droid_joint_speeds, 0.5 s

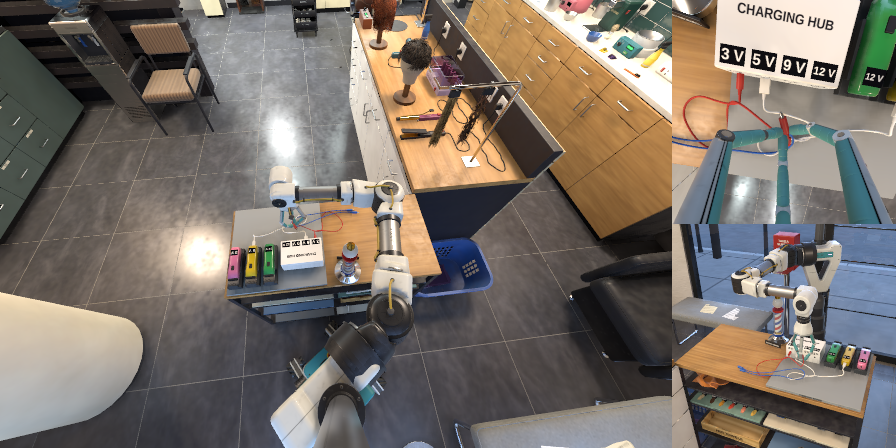R joints 83 53 -83 105 86 -92 17, 577 -276 86, -3 1 -100, 82 57 -2, 4, tips 0 -8 197, 12 8 199, -4 0 198. Torso joints 369. Base. Head -42 60. Camera 51 -55 1027, 37 -33 -87, -67 -74 0

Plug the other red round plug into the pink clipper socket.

[0.08, -0.65, -0.02, -0.68, -0.01, -0.02, 0.38, 0.96, 0.000, 0.000, 0.000, 0.000, 0.000, 0.000, 0.000, 0.000, 0.000, -0.001, 0.000, 0.000, 0.000, 0.00, 0.00]
